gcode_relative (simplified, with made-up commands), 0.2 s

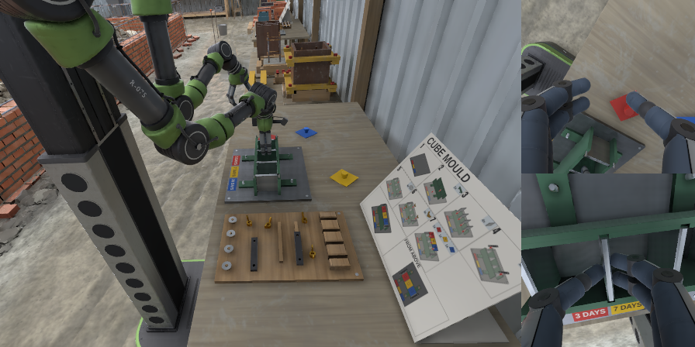R 365 243 932, 1 -14 -99, 0 -99 14, 6, tips 0 -12 144, 12 10 147, -12 11 146. L 254 529 1012, 0 0 -100, 87 50 0, 39, tips 0 29 145, 12 -27 147, -12 -28 147. Base. Camera 390 -656 1500, -5 80 -60, 100 2 -6

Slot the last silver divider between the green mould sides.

T1 G91 G1 X0.2 Y-1.7 Z15.9 A0.0 B0.0 C0.0 S13.2
T1 M100 (thumb) 0.0 -5.7 0.4
T1 M100 (index) 0.0 6.2 0.4
T1 M100 (middle) 0.0 5.7 0.4
